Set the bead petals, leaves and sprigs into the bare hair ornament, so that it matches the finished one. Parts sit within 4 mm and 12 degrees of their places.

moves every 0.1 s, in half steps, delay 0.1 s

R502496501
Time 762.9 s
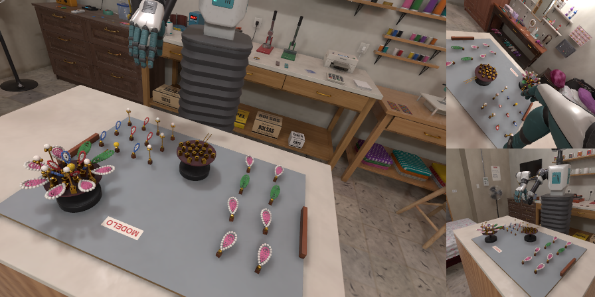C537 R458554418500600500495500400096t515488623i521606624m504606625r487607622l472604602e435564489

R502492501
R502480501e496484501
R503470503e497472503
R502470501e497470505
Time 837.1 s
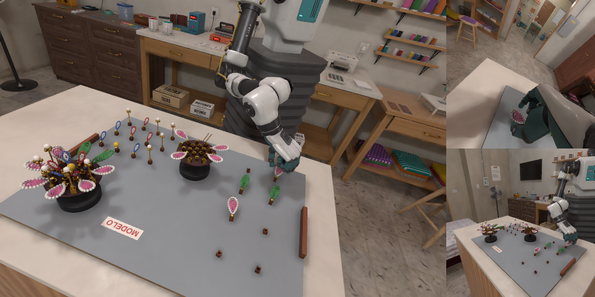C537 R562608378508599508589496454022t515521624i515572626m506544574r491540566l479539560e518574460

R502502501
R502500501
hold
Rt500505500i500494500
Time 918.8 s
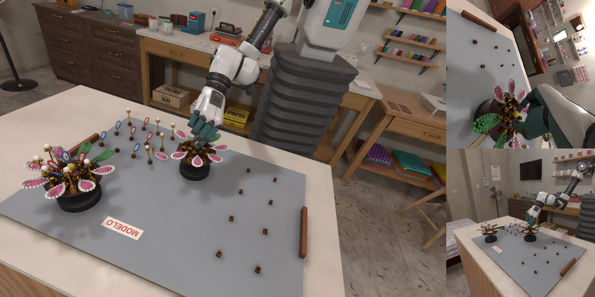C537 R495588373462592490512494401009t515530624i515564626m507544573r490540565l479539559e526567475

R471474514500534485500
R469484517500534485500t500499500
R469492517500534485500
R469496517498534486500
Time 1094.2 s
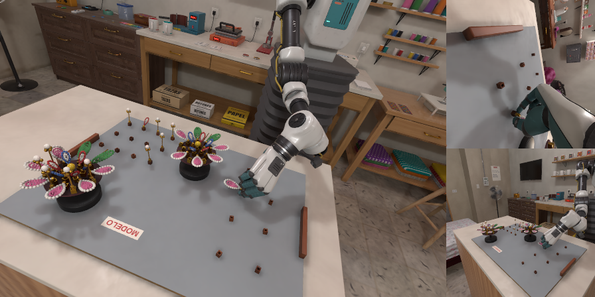C537 R531611355446580525478515404005t515533624i515561626m507543571r490541563l479540557e569558444

Rm500500502r500500502
R501494502498502501500i500499500m499500502l500499501
R501490502i500499500r500499501
R497484503495502497500r500499501
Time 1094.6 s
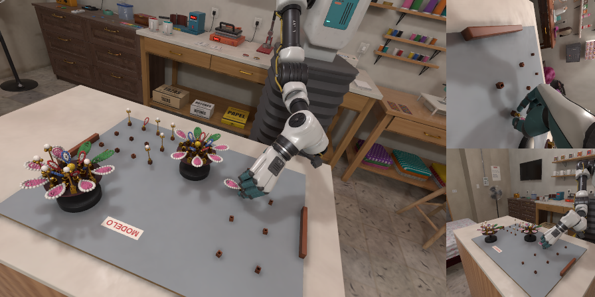C537 R531610355446580525477514404005t515532624i516562626m506543574r490541565l479539559e569559444

R491472505490504494500l500500501
R484464511485508490500t500489500i500510500
R478458512480510489500i500511500
R477468515480510487500i499510500
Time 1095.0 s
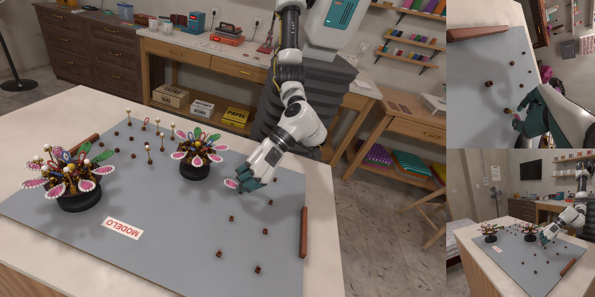C537 R528605355451585520474508404012t515528625i516565626m506543574r490540566l478539560e568561447

R478482512480510487500i499504500
R482498511483508490500
R488508508488506493500
R495508504493504496500
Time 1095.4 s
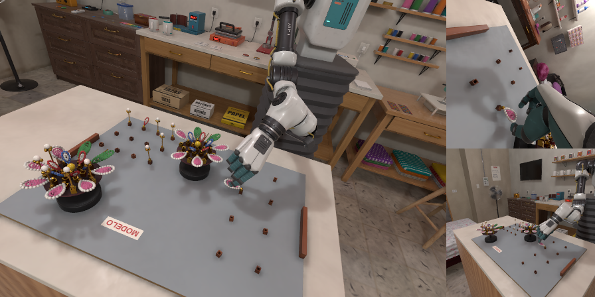C537 R524604357460591511468497405022t515521624i515572626m506543574r490540566l478539560e564566453

R499506502
hold
hold
hold
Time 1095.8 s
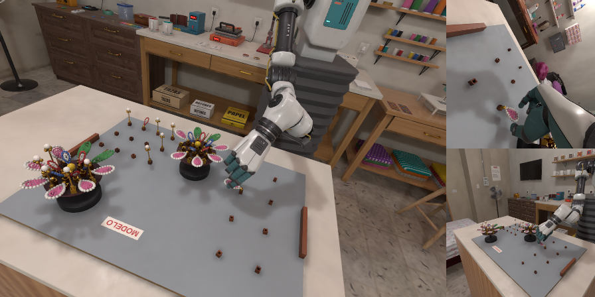C537 R523605357461591510467496406022t515521624i515572626m506543574r490540566l478539560e564566454

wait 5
R502498499502500499500
R502500499505498496500
R500504500507498496500
R500506500507500496500
R500508500
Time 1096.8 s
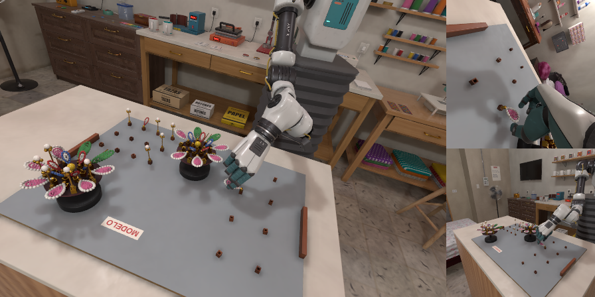C537 R523606357462592512468500405022t515521624i515572626m506543574r490540566l478539560e563565452

R502506499502500499500
R502506501
R502504501
R502504501
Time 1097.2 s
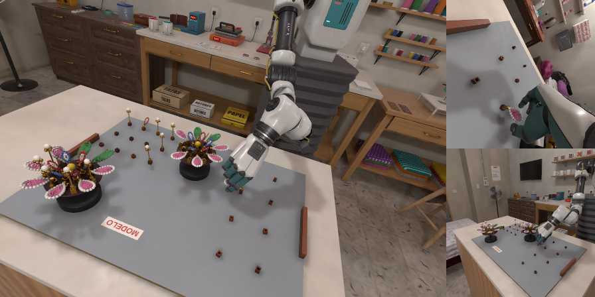C537 R523608357463592515467502405022t515521624i515572626m506543574r490540566l478539560e563564451

hold
hold
hold
Rt500506500i500494500
hold
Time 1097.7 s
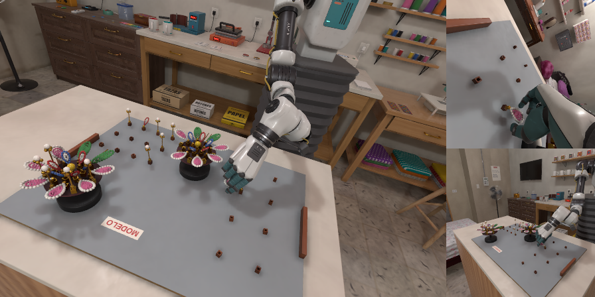C537 R523609357463592515467502405020t515522624i515571626m506543574r490540566l478539560e563564451

Rt500506500i500494500
Rt500505500i500493500
Rt500501500i500497500
Rt500503499i500496499m500500499r500500499l500500499
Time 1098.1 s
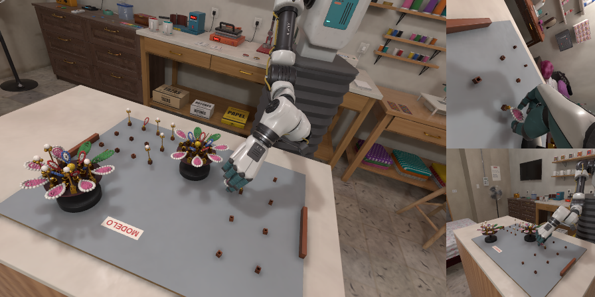C537 R523609357463592515467502405013t515526625i515566626m506543574r490540566l478539560e563564451

Rm500500498r500501498l501500498
Rt500506499i500494499m500500497l501500497
Rr500501498
hold
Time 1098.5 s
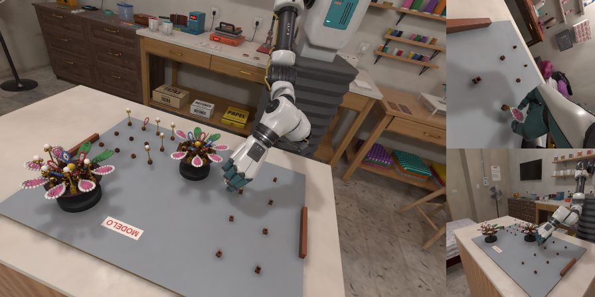C537 R523609357463592515467502405013t515527624i515565626m506544572r490541564l479539558e563564451

hold
R503494503499500502500
R505494503497500505500
R507494502496502507500
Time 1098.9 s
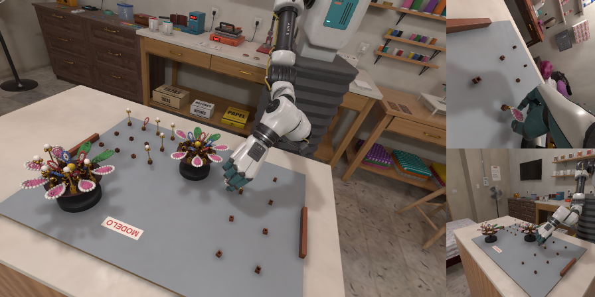C537 R523608357462591514467501405012t515528625i515565626m506543571r491541563l479539557e563565451

R505492503496502507500
R505492503498502507500
R503492503
R502494501499502502500
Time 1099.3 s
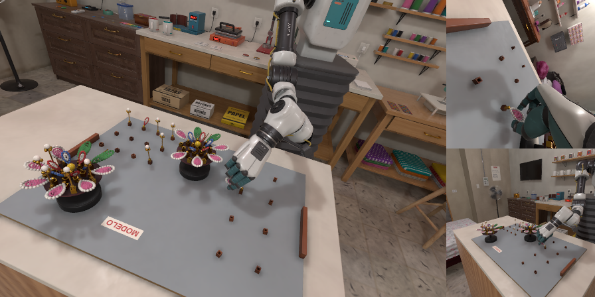C537 R524608357458590513466498406011t515528625i515565626m506543571r491541563l479539557e565565452

R501496502
hold
hold
hold
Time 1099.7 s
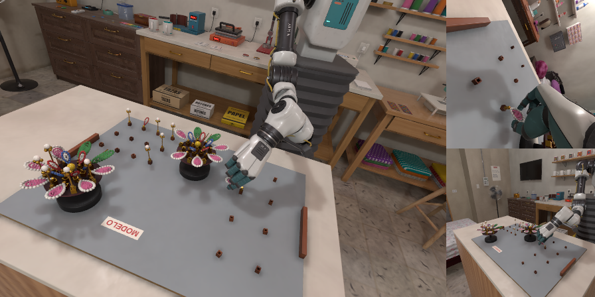C537 R524608357458590513466497406011t515528625i515565626m506543571r491541563l479539557e565565452

R502494501
hold
R502494501
R502492501
R502488501
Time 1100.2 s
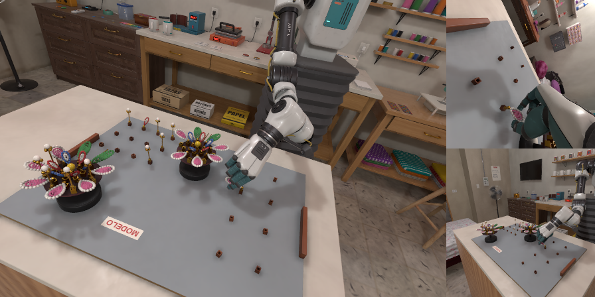C537 R524607357458590513466497406011t515528625i515565626m506543571r491541563l479539557e565565452

R502480501
R503474503
R503466503
R502460501
